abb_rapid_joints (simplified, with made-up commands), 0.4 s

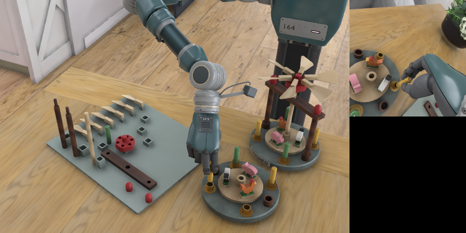R joints 98 45 -114 108 -124 46 -114, 573 -87 101, -1 5 -100, 96 26 1, 4, tips 15 37 124, 24 56 125, 6 56 125, -10 43 56, -22 41 51. Torso joints 640. Base. Camera 1322 143 869, -72 -32 -62, -40 92 0
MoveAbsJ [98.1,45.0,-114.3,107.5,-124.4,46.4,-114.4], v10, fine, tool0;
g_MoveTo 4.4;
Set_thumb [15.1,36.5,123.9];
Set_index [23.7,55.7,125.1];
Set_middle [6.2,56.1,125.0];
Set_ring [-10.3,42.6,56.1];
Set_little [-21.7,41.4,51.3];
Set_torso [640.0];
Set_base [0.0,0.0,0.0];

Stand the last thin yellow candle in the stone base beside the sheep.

MoveAbsJ [97.3,44.9,-114.4,107.3,-125.6,45.7,-114.1], v20, fine, tool0;
g_MoveTo 0.0;
Set_thumb [15.1,44.0,121.9];
Set_index [22.7,51.2,124.1];
Set_middle [6.3,52.1,123.0];
Set_ring [-10.4,42.7,55.8];
Set_little [-21.2,41.0,51.8];
Set_base [-0.1,-0.2,0.0];
